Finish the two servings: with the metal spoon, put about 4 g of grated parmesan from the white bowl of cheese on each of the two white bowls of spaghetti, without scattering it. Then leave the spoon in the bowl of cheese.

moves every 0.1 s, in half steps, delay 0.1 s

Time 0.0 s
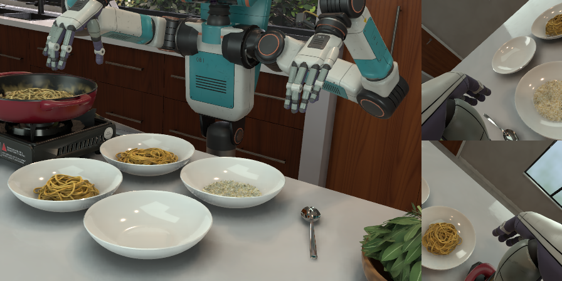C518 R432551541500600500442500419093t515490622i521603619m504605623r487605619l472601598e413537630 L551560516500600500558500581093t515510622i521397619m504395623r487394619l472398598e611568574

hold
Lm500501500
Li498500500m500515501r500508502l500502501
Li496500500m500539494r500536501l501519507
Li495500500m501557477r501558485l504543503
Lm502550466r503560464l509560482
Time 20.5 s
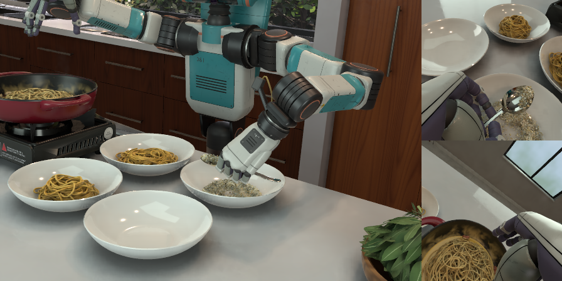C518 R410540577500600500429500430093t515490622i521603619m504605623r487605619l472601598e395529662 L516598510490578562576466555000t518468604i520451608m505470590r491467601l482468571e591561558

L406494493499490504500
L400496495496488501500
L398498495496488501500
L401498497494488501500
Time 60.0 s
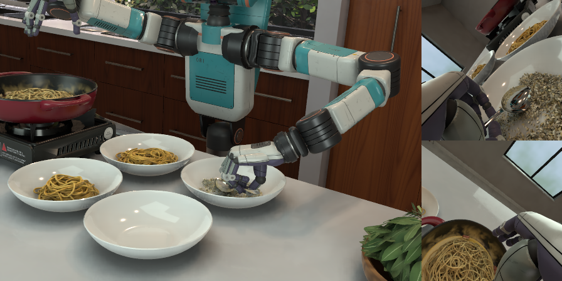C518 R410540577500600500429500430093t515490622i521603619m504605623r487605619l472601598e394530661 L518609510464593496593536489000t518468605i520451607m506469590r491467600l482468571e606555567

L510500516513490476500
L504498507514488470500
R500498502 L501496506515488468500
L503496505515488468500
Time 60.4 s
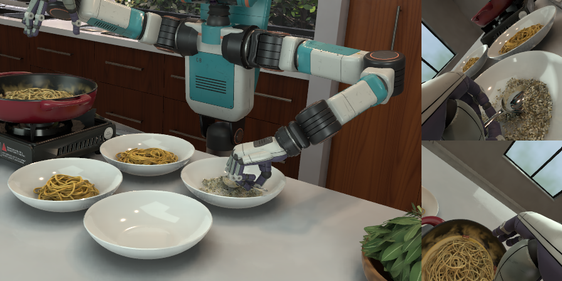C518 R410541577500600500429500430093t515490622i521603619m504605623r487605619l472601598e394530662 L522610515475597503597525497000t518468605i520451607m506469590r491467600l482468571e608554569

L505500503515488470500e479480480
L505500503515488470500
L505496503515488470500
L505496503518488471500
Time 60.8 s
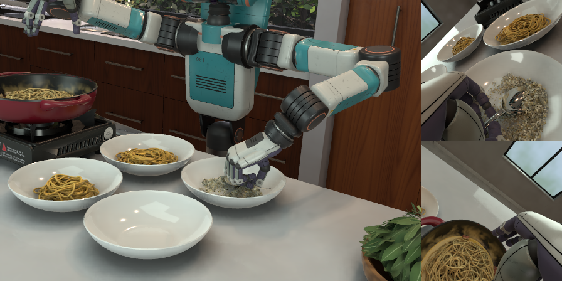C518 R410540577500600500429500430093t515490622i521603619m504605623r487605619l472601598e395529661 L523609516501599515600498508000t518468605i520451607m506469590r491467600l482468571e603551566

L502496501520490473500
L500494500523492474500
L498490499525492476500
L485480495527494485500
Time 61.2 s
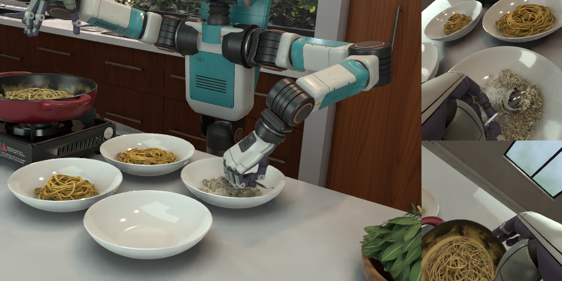C518 R410540577500600500429500430093t515490622i521603619m504605623r487605619l472601598e394529661 L525609517519593530596476514000t518468605i520451607m506469590r491467600l482468571e595548560

L471468490530496495500
L460460489531498503500e429492469
L455462490530502507500e426494472
L446470505524508507500e429496478
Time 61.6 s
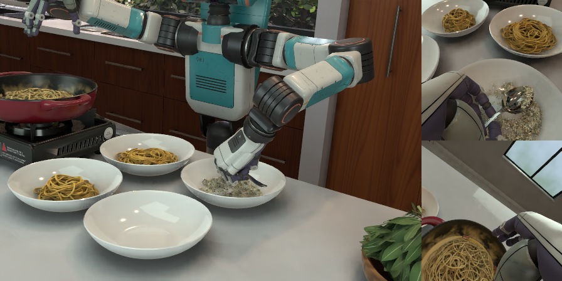C518 R410540577500600500429500430093t515490622i521603619m504605623r487605619l472601598e394529662 L519602516523583551594467511000t518468605i520451607m506469590r491467600l482468571e582546554

L437480521515512505500
L425488538505520505500
L416494553501526506500
L411498558499528504500e447494492
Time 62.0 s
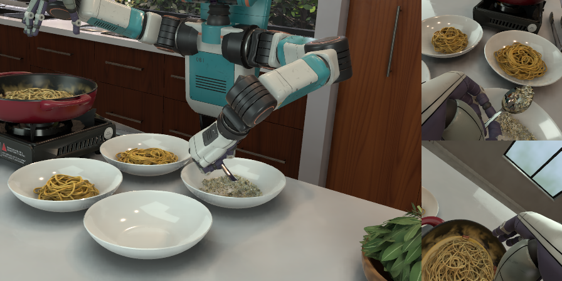C518 R410540577500600500429500430093t515490622i521603619m504605623r487605619l472601598e394529662 L506597520525577559596471498000t518468605i520451607m506469590r491467600l482468571e568545550

L413500558497528505500e440492491
L412496556497528505500e437494496
L413498558499528504500e430496498
L416498555499526506500
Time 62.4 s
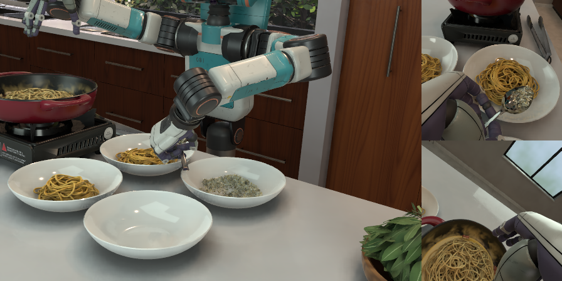C518 R410541577500600500429500430093t515490622i521603619m504605623r487605619l472601598e394530661 L487597532535579551594473477000t518468605i520451607m506469590r491467600l482468571e555544549

L426498550499524504500
L443500538499518502500
L461498526499512504500
L480498513
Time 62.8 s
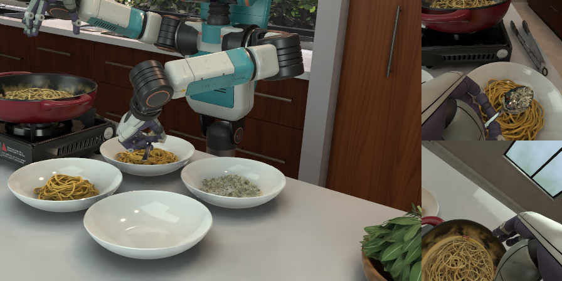C518 R410540577500600500429500430093t515490622i521603619m504605623r487605619l472601598e394529662 L472597542541580544589476462000t518468605i520451607m506469590r491467600l482468571e541545549

hold
hold
hold
hold
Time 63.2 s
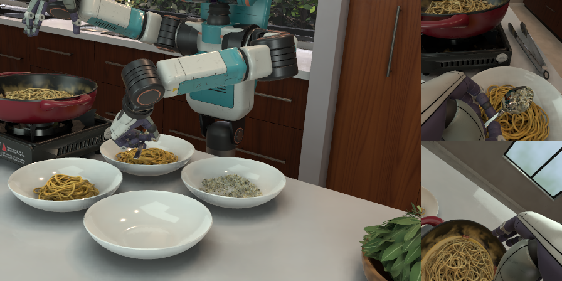C518 R410540577500600500429500430093t515490622i521603619m504605623r487605619l472601598e394529662 L468597544541581543588477459000t518468605i520451607m506469590r491467600l482468571e539545549

hold
L502498500
hold
hold
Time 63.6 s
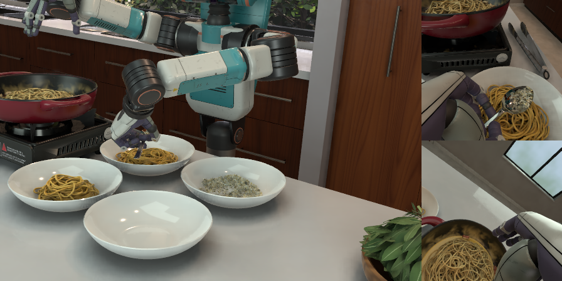C518 R410540577500600500429500430093t515490622i521603619m504605623r487605619l472601598e394529662 L468597544541581543588477459000t518468605i520451607m506469590r491467600l482468571e539545549

hold
L500496502495502503500
L502492501486502511500
L503488503478500520500e547474497
L506484507473500525500
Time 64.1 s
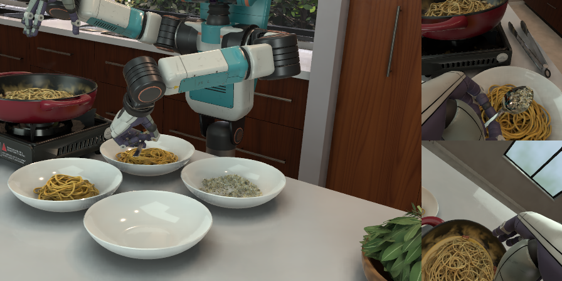C518 R410541577500600500429500430093t515490622i521603619m504605623r487605619l472601598e394529661 L468597544538584538589478459000t518468605i520451607m506469590r491467600l482468571e542544549

L506482507466500529500
L503482503463500533500
L503482505461502536500
L506482507459502536500e577486513
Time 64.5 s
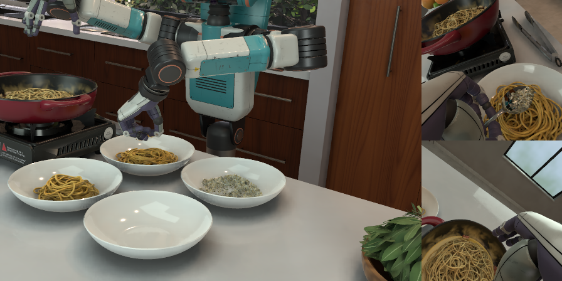C518 R410540577500600500429500430093t515490622i521603619m504605623r487605619l472601598e395529661 L468594544519597516592488463000t518468605i520451607m506469590r491467600l482468571e557539550

L506482509457502537500e578488517
L509484510459500534500e572496518
L513488513459500534500e571502520
L514488515458500532500
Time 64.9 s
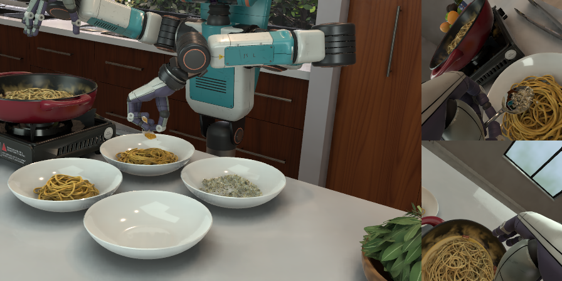C518 R410540577500600500429500430093t515490622i521603619m504605623r487605619l472601598e394530661 L469590544492598484593502464000t518468605i520451607m506469590r491467600l482468571e574537553

L512488518458500532500
L512492516458500532500
L509494512464502529500
L509494510471502523500
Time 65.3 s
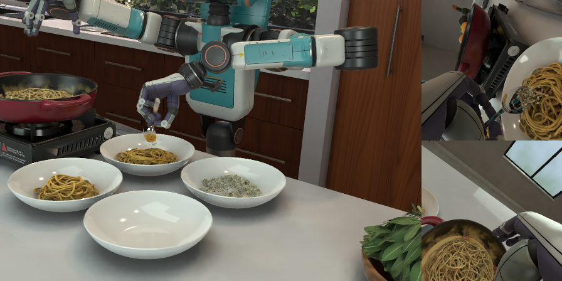C518 R410540577500600500429500430093t515490622i521603619m504605623r487605619l472601598e394529661 L470588546471586458592512462000t518468605i520451607m506469590r491467600l482468571e587540557

L506494507477500516500
L503496505484500510500
L500496502491500506500
L503498497
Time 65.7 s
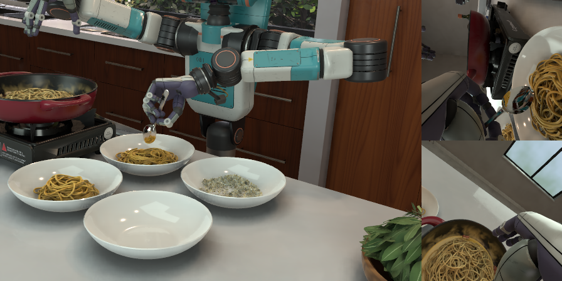C518 R410540577500600500429500430093t515490622i521603619m504605623r487605619l472601598e394529661 L471586548458570442589518458000t518468605i520451607m506469590r491467600l482468571e593546559

L519496483505496497500
L537490467511490493500
L560486449518486488500
L577484435523482484500
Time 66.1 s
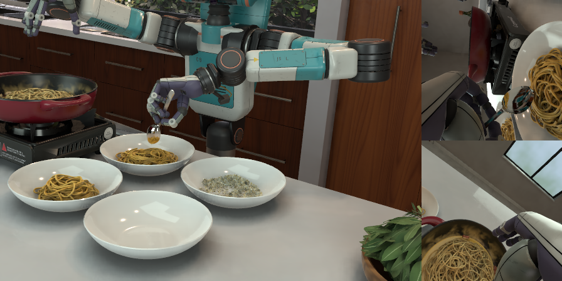C518 R410540577500600500429500430093t515490622i521603619m504605623r487605619l472601598e394529661 L474586545460571442590518460000t518468605i520451607m506469590r491467600l482468571e597546561

L583490427531478482500e535496527
L585498425534476480500e521494518
L580504420534476480500
L573510417531478482500
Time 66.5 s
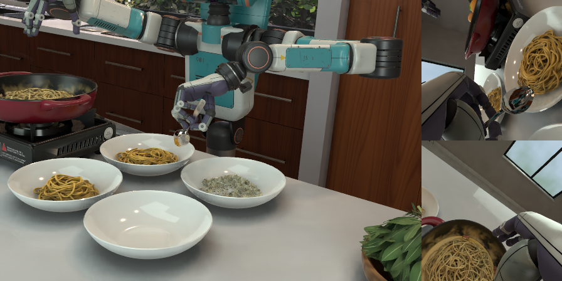C518 R410540577500600500429500430093t515490622i521603619m504605623r487605619l472601598e394529662 L491584531477585452596513477000t518468605i520451607m506469590r491467600l482468571e604545567

L561514411522484487500
L551516410514488489500
L542516410510490491500
L535516416507494494500e466490477
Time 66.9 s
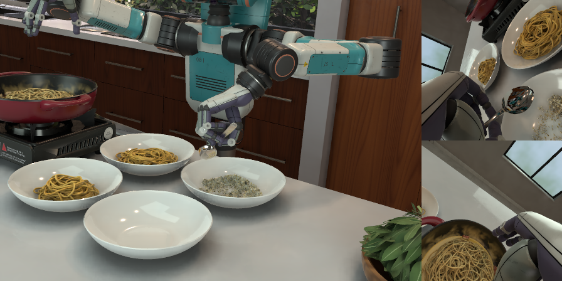C518 R410540577500600500429500430093t515490622i521603619m504605623r487605619l472601598e395529662 L508587510494595469600504494000t518468605i520451607m506469590r491467600l482468571e602545565

L527512432505496497500
L518508453
L507504476500498498500
L503500493
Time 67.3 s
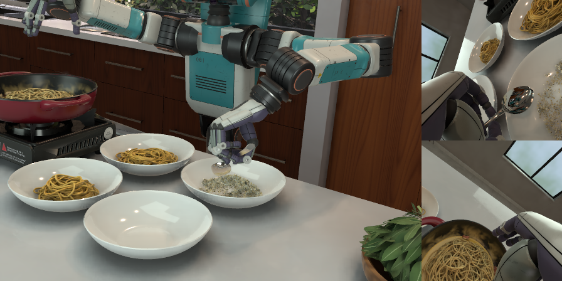C518 R410540577500600500429500430093t515490622i521603619m504605623r487605619l472601598e394529661 L514591495498597474600502497000t518468605i520451607m506469590r491467600l482468571e596544561

hold
hold
hold
hold
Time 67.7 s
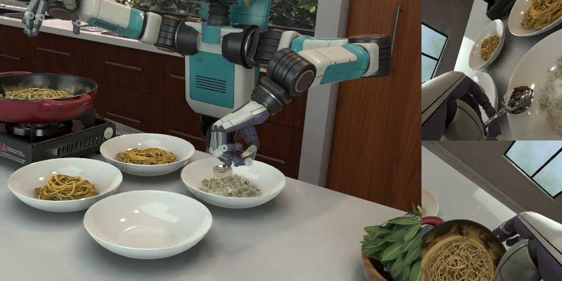C518 R410540577500600500429500430093t515490622i521603619m504605623r487605619l472601598e394529661 L515591494499596474600501498000t518468605i520451607m506469590r491467600l482468571e595543561

L500520502
L500540502
L501552504
L503552505
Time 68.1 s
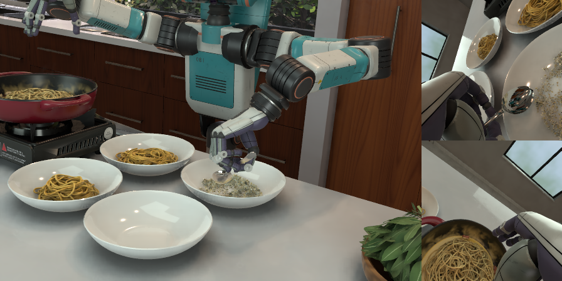C518 R410540577500600500429500430093t515490622i521603619m504605623r487605619l472601598e394529661 L514594494499596474600501498000t518468605i520451607m506469590r491467600l482468571e596545561

L508540508500502502500
L511524512502504508500
L516514517506508515500
L522512522509512520500
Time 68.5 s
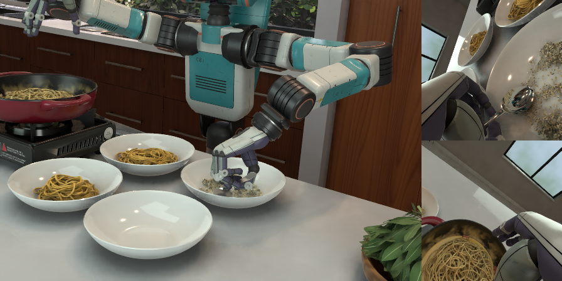C518 R410540577500600500429500430093t515490622i521603619m504605623r487605619l472601598e394529661 L516604496496597474600503496000t518468605i520451607m506469590r491467600l482468571e598548562

L524512523512512526500
L528512524517512527500
L534510533518510524500
L539510544517506521500
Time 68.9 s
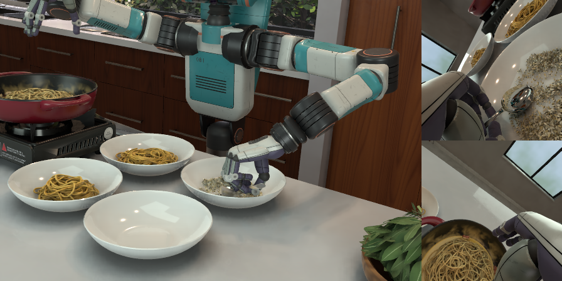C518 R410540577500600500429500430093t515490622i521603619m504605623r487605619l472601598e394529661 L520607501477596484597522489000t518468605i520451607m506469590r491467600l482468571e603553565

L538508547516498507500
L531504544516492488500
L517500529515490476500
L507500513514488470500
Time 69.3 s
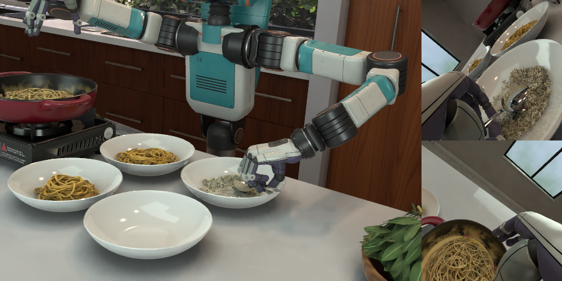C518 R411540578500600500429500429093t515490622i521603619m504605623r487605619l472601598e395529661 L528609511472596496596527493000t518468605i520451607m506469590r491467600l482468571e611555572

L501498506514488470500
L501498506515486470500e481484482
L503498503515486470500
L505498503515486470500
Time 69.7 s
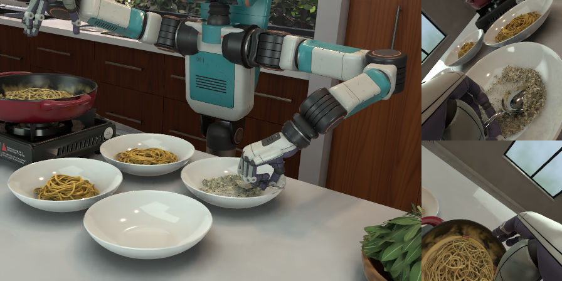C518 R410540577500600500429500430093t515490622i521603619m504605623r487605619l472601598e394529662 L530609514494600505600506504000t518468605i520451607m506469590r491467600l482468571e609553570

L507500503518486471500
L505498503518486471500
Re500500502 L502494501520488473500e463480474
L500490500523490476500
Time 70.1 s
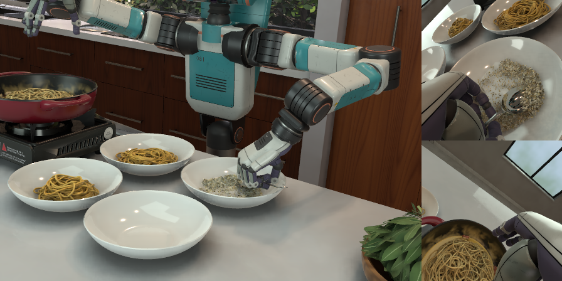C518 R410541577500600500429500430093t515490622i521603619m504605623r487605619l472601598e394529662 L532609515515597519597482514000t518468605i520451607m506469590r491467600l482468571e603550565

L491484496525492482500
L477482497526494488500
L460476497528498497500
L448470498528500506500
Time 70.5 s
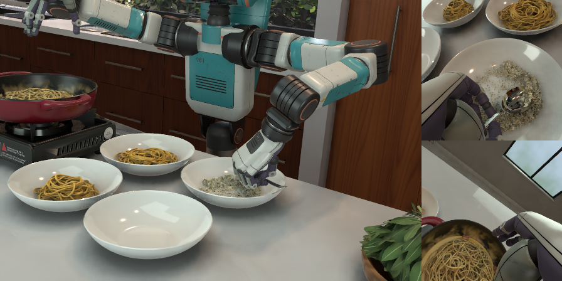C518 R410540577500600500429500430093t515490622i521603619m504605623r487605619l472601598e394529662 L530606515526589538593466515000t518468605i520451607m506469590r491467600l482468571e592547559

L444470497529500508500
L442472499527500508500
L437478511520506508500e435496478
L432484524514512505500
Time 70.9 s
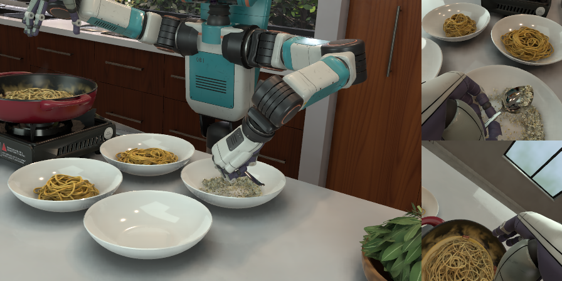C518 R410540577500600500429500430093t515490622i521603619m504605623r487605619l472601598e394529662 L518599515522580556594468508000t518468605i520451607m506469590r491467600l482468571e577547552

L425490540507520504500
L418496552501526506500
L411498558497528505500e449492492
L411498558497528505500e440494491
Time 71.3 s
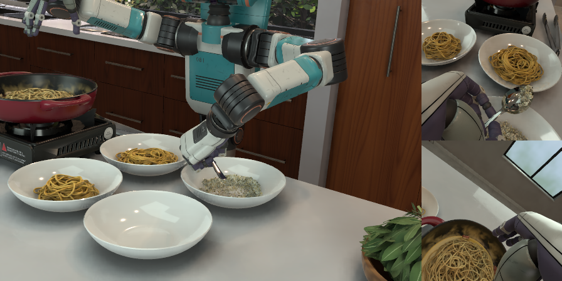C518 R410540577500600500429500430093t515490622i521603619m504605623r487605619l472601598e394529662 L501597523528577557596472492000t518468605i520451607m506469590r491467600l482468571e566546550

L411498558499528504500e435498495
L413498558499528504500e434498499
L416498555497526507500e432498500
L424500551499524504500e433502503
